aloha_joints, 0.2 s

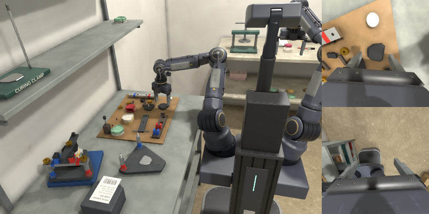R joints -24 19 7 56 -21 115 24, 418 -153 311, 0 0 -100, 0 -100 0, 110. L joints -17 52 -118 102 50 83 -123, 261 507 47, 0 0 -100, -38 -92 0, 79. Torso joints 355. Base. Camera -953 124 799, 81 26 -53, 27 -96 -7
[-0.290, 0.909, -2.052, 1.785, 0.867, 1.452, -2.143, 0.72, -0.427, 0.326, 0.130, 0.972, -0.374, 2.009, 0.421, 1.00, 0.355, 0.000, 0.000, 0.000]

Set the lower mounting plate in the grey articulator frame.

[-0.289, 0.909, -2.049, 1.789, 0.869, 1.448, -2.144, 0.72, -0.427, 0.327, 0.130, 0.971, -0.374, 2.009, 0.421, 1.00, 0.355, 0.000, 0.000, 0.000]
